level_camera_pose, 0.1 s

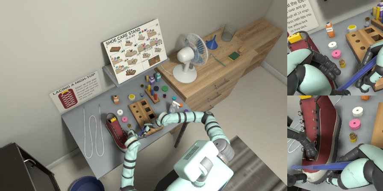R 29 1369 582, -48 50 -72, -49 52 70, 0, tips 12 38 104, 17 45 105, 3 41 105. L -8 1342 569, 41 89 21, 62 -9 -78, 30, tips 13 -18 104, 17 -61 105, 3 -61 105. Base. Camera 1505, 2 83 55, 100 -3 0
R507842396452550428451552570000t500500500i500500500m500500500 L498835392541589521562491422030t500500500i500500500m500500500 B500500500

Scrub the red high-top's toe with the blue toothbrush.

Rt501508497i500493497m501497499 L498838393536589528563499423030
